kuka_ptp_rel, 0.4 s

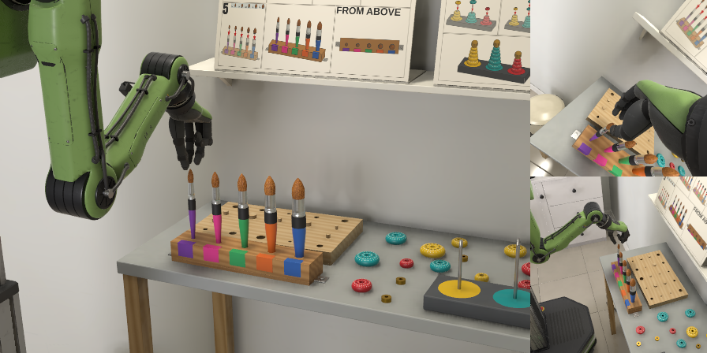R joints -2 -4 126 -87 -6, 442 -134 204, 0 0 -100, 100 8 0, 19, tips 15 30 124, 24 63 125, 6 64 125, -10 40 66. Torso joints 861. Base. Camera -969 -985 707, 85 42 -31, 43 -90 -3

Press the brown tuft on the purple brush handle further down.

PTP_REL {A1 -1.52, A2 0.19, A3 -2.06, A4 3.58, A5 0.46}
GRIP(18.5)
